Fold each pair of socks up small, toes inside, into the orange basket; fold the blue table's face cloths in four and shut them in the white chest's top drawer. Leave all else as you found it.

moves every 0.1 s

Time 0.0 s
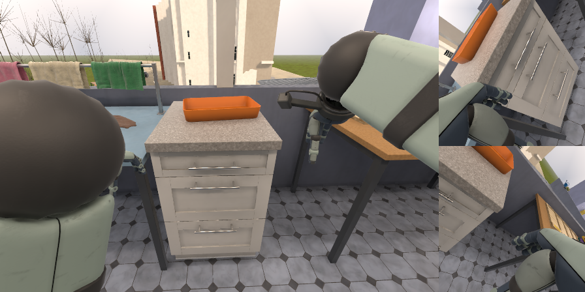C528 R548547341501600500537500593081t513490603i518589604m503590605r489590602e545516250 L437575345500600499463500407081t513510603i518411604m503411605r489410602e466513278 E522528

R501499499 L500499499
E510499
R500500498 E536498
R500500498 E569495
E598494
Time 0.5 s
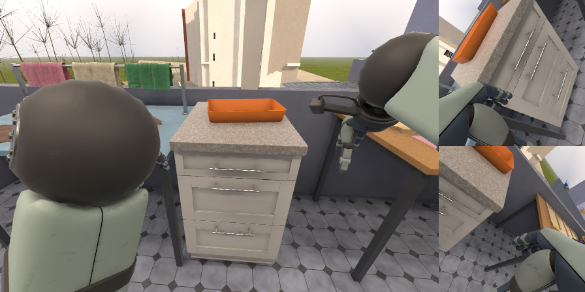C528 R566547330501600500552500585081t513490603i518589604m503590605r489590602e548516241 L457576354500600499447500415081t513510603i518411604m503411605r489410602e475514283 E532527

E610493
E603493
E576495
hold
L500499498
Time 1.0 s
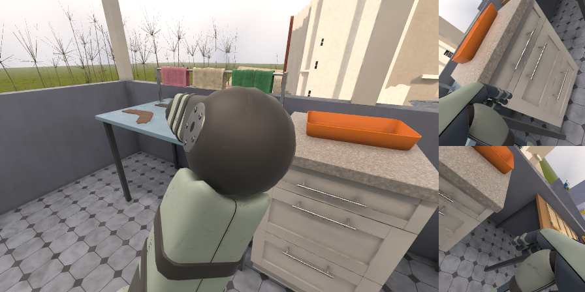C526 R602548291500600500583500555081t513490603i518589604m503590605r489590602e548517217 L514576358500600499417500445081t513510603i518411604m503411605r489410602e500514286 E557526

hold
hold
hold
hold
hold
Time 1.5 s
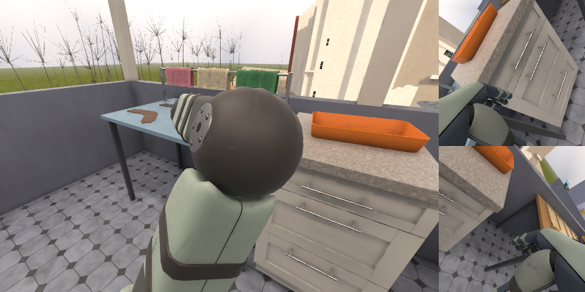C526 R603548290500600500584500554081t513490603i518589604m503590605r489590602e548517217 L515576358500600499416500446081t513510603i518411604m503411605r489410602e501514286 E557526

Le505503502
Le512507506
Le517510508
Le516510508
hold
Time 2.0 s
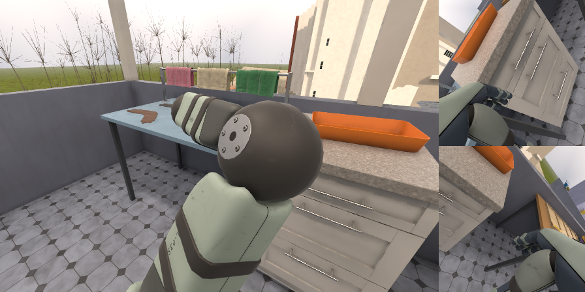C526 R603548289500600499584500554081t513490603i518589604m503590605r489590602e548517217 L515576358500600499416500446081t513510603i518411604m503411605r489410602e506518288 E557526

hold
hold
L500500499
hold
hold
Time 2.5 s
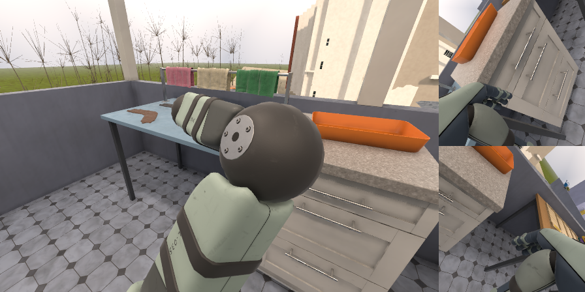C526 R603548289500600500584500554081t513490603i518589604m503590605r489590602e548517217 L515576358500600499416500446081t513510603i518411604m503411605r489410602e507518289 E557526

Re503495498 Le504498503
hold
R500500499e505492497 Le504495503
Re505491497 Le504494503
Re505489496 Le505493503
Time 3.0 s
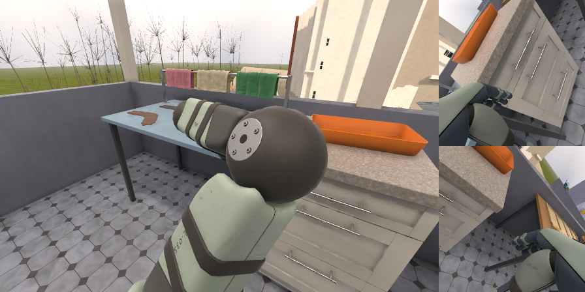C526 R603552290500600500584500554081t513490603i518589604m503590605r489590602e550517215 L515580358500600499416500446081t513510603i518411604m503411605r489410602e509520290 E557526

R499500498e505490497 Le504493503
Re506489496 Le504492504
Re506488496 Le505492505
Re507487497 Le506491505
Re507486497 Le505490506
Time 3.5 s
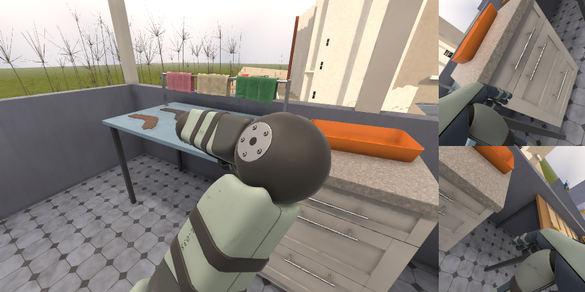C526 R603559289500600500584500554081t513490603i518589604m503590605r489590602e552518213 L515587358500600499416500446081t513510603i518411604m503411605r489410602e511522291 E557526

Re508485497 L499500499e505489506
Re508485497 Le506489507
Re508484498 Le506488507
Re508483498 Le506488508
Re509483499 Le506487509
